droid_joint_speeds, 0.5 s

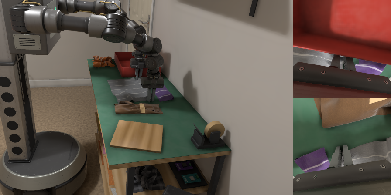R joints 92 12 -126 56 -60 20 42, 649 -227 13, 0 0 -100, -99 -12 0, 9. L joints 93 -3 -128 60 -57 21 75, 613 71 14, 0 0 -100, 99 12 0, 11. Torso joints 673. Base. Camera 421 -1403 608, 15 88 -44, 99 -13 8

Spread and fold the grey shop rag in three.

[-0.02, -0.06, -0.04, -0.14, 0.00, 0.08, -0.05, 0.73, -0.02, -0.05, -0.05, -0.14, -0.01, 0.08, -0.06, 0.73, 0.000, 0.000, 0.000, 0.000]
